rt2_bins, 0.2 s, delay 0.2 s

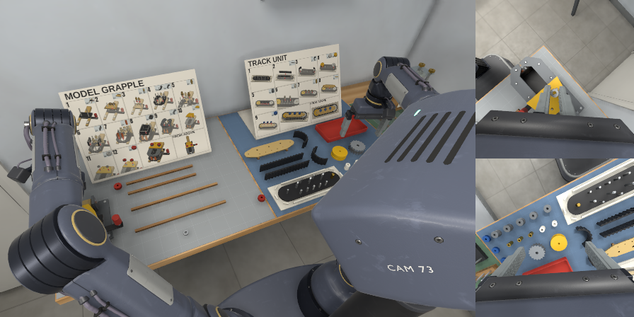R 410 -453 162, 0 0 -100, 34 94 0, 110. L 448 436 158, -28 29 -92, 72 69 0, 15. Base. Camera -43 204 749, 61 -29 -73, -39 -92 4

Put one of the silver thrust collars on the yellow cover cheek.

0 128 128 128 128 128 128 0 128 128 127 128 128 128 255 128 128 128
